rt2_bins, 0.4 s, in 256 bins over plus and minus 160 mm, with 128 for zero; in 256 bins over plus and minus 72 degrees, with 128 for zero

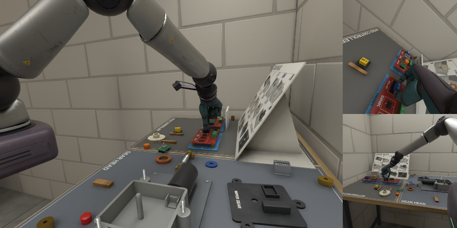R 603 -271 49, 3 3 -100, 97 23 4, 8, tips 15 30 123, 15 62 125, 7 45 62, -10 42 56, -22 42 51. Camera -50 -573 263, 79 57 -22, 57 -82 -7

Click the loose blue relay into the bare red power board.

0 131 127 136 128 128 128 255 127 116 131 126 138 131 128 128 128 128 128 127 128 128 128
